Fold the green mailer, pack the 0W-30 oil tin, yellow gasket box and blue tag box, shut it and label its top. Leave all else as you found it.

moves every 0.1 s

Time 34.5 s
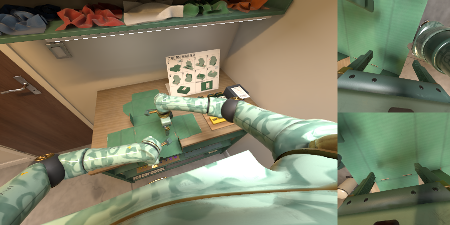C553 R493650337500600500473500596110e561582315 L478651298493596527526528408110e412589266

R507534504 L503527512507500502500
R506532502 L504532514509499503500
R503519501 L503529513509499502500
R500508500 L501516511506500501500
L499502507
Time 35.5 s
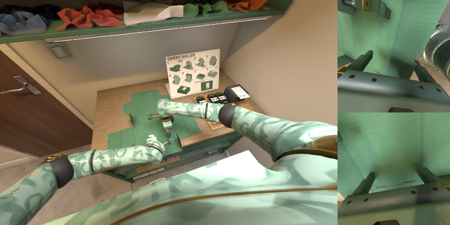C553 R495661338500600500473500596110e559586312 L478655307489591539525541412110e416591267

L496474515494500498500
L494478520489500497500
L493484523486500496487
L495493519484499495500
L497502511483499495466
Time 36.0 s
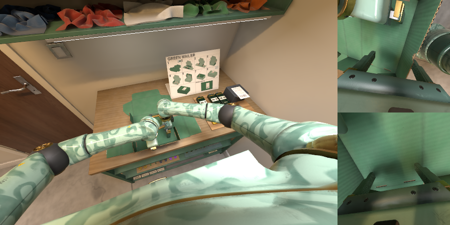C553 R495662338500600500473500596110e559586312 L476646315494598519527520406097e415583273

L501509500484500495500
L504515491487500496470
L505525485492500498500
L504533484497499499485
L503530489
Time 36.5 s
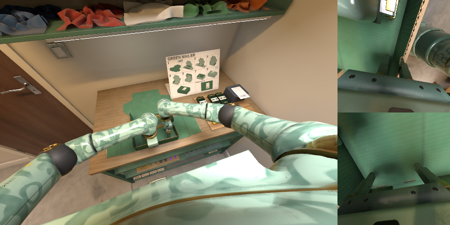C553 R495662338500600500473500596110e559586312 L478656310500600500527500404024e419587272

L501520495
L500510499
L500504500501500500475
L500501501
hold
